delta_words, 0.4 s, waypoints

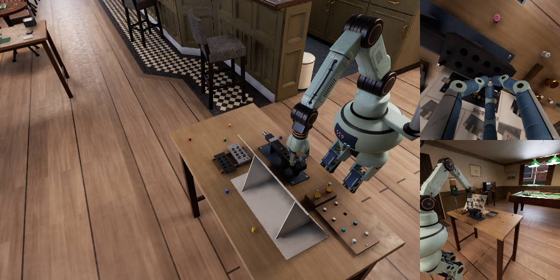R 301 898 820, -1 100 0, 43 0 -90, 7, tips 0 -11 146, 10 6 146, -10 6 146. Base. Camera 1003, -5 67 74, 100 8 0

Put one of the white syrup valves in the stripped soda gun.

R right 0 open 5t500497500i503502500m497502500
